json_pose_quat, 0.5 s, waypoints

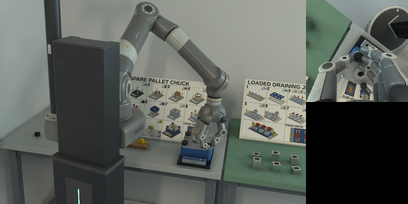R 367 -289 848, -2 2 -100, -70 71 3, 22, tips 0 -21 176, 30 17 177, 0 24 179, -30 14 177. Base. Camera -1125 -733 1575, 85 41 -34, 44 -90 3
{"arm": {"position": [0.367, -0.289, 0.848], "rotation": [0.007, 0.378, -0.926, -0.015], "gripper": 0.022, "thumb": [0.000, -0.021, 0.176], "index": [0.030, 0.017, 0.177], "middle": [0.000, 0.024, 0.179], "ring": [-0.030, 0.014, 0.177]}, "base": [0.000, 0.000, 0.000]}

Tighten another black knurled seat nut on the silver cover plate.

{"arm": {"position": [0.367, -0.288, 0.850], "rotation": [0.007, 0.397, -0.918, -0.015], "gripper": 0.025, "thumb": [0.000, -0.023, 0.176], "index": [0.030, 0.020, 0.177], "middle": [0.000, 0.027, 0.179], "ring": [-0.030, 0.017, 0.177]}}
